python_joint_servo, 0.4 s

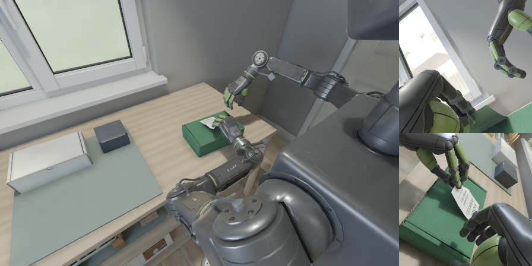R joints 64 51 -57 79 103 -79 -61, 519 -263 922, 2 -1 -100, 14 99 -1, 36, tips 15 21 124, 21 72 125, 4 73 125, -12 73 122, -27 76 109. L joints 41 0 -92 91 -58 -87 93, 475 -128 906, 88 -9 -46, -46 2 -89, 0, tips 15 -40 124, 21 -51 126, 4 -52 125, -12 -47 121, -27 -49 109. Torso joints 405. Base. Camera 30 326 1425, 58 -45 -68, -59 -80 2
right.servo_j([1.125, 0.895, -0.998, 1.381, 1.800, -1.379, -1.069])
right.gripper.move(0.036)
right.move_thumb(0.015, 0.021, 0.124)
right.move_index(0.021, 0.072, 0.125)
right.move_middle(0.004, 0.073, 0.125)
right.move_ring(-0.012, 0.073, 0.122)
right.move_little(-0.027, 0.076, 0.109)
left.servo_j([0.721, 0.004, -1.602, 1.582, -1.020, -1.517, 1.618])
left.gripper.move(0.000)
left.move_thumb(0.015, -0.040, 0.124)
left.move_index(0.021, -0.051, 0.126)
left.move_middle(0.004, -0.052, 0.125)
left.move_ring(-0.012, -0.047, 0.121)
left.move_little(-0.027, -0.049, 0.109)
torso.move(0.405)
base.move(0.000, 0.000, 0.000)

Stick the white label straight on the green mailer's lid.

right.servo_j([1.122, 0.824, -1.016, 1.391, 1.760, -1.349, -1.034])
right.move_thumb(0.015, 0.021, 0.125)
right.move_ring(-0.012, 0.074, 0.122)
right.move_little(-0.027, 0.075, 0.109)
left.servo_j([0.678, -0.003, -1.666, 1.502, -1.092, -1.541, 1.716])
left.move_thumb(0.017, -0.051, 0.120)
left.move_index(0.021, -0.046, 0.124)
left.move_middle(0.004, -0.049, 0.123)
left.move_ring(-0.013, -0.047, 0.122)
